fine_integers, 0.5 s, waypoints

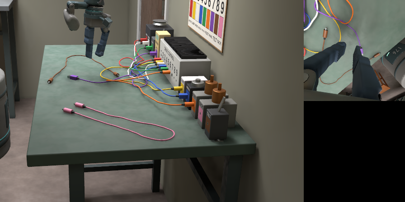R 477 22 98, -10 -1 -99, -99 -13 11, 24. Base. Camera 4 -1450 520, 41 84 -36, 90 -43 4
47695,2166,9759,23058,-20139,-1082,2437,0,0,0

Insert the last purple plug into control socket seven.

42445,4668,9967,27121,-13584,-856,2437,18,-9,-1
